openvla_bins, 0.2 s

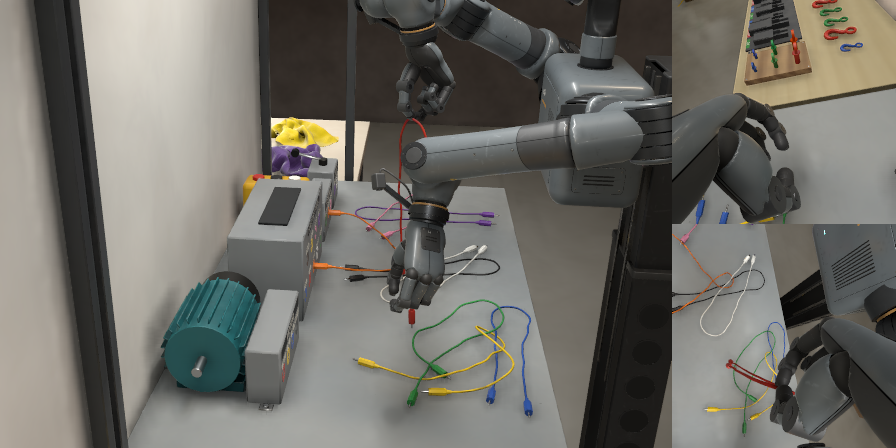R 137 -182 1448, -29 96 5, 75 20 63, 0, tips 18 36 109, 24 49 110, 6 45 63, -14 43 56. L 94 125 1327, -37 81 46, -19 -55 81, 9, tips 17 -28 107, 26 -64 109, 6 -44 75, -13 -40 66. Base. Camera 847, 1 -92 -40

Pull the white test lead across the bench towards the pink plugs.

128 128 128 128 128 128 0 128 128 128 128 128 128 128 128 128 128 128 128 128 128 128 128 128 128 26 128 128 128 128 128 128 128 128 128 128 128 128 128 128 128
